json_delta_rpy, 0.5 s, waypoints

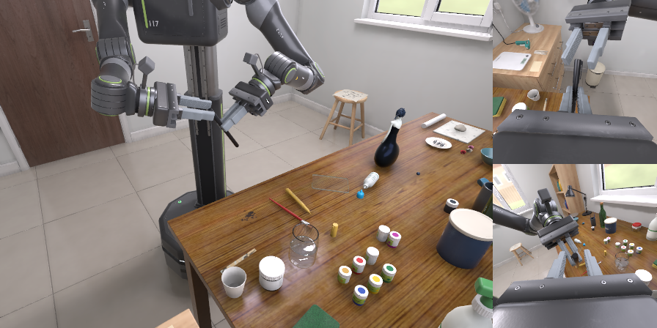R 528 231 358, -45 85 -26, 89 41 -21, 36. L 500 263 310, 63 -57 -53, -68 -73 -3, 9. Camera 1149 444 626, -83 -16 -54, -19 98 0

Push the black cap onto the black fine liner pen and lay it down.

{"right": {"position": {"x": 6.7, "y": -13.5, "z": 4.0}, "rotation": {"roll": 0.1, "pitch": 0.1, "yaw": 0.0}}, "left": {"position": {"x": 0.3, "y": 0.3, "z": -3.1}, "rotation": {"roll": 0.4, "pitch": 0.7, "yaw": 0.0}, "grip": 0.00}}
